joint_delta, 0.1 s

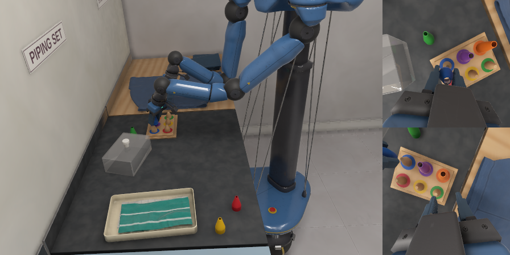R joints 16 2 126 0 -111 -16, 458 -320 916, 30 -8 -95, 1 -100 8, 47. L joints -35 41 61 12 -83 -32, 590 -197 890, 14 -35 -93, -92 -38 0, 33. Torso joints 656. Base. Camera 1080 1098 1692, -40 -75 -53, -86 51 -6

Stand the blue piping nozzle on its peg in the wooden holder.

R499500501500499500500 L490525452507521481495 B500500500
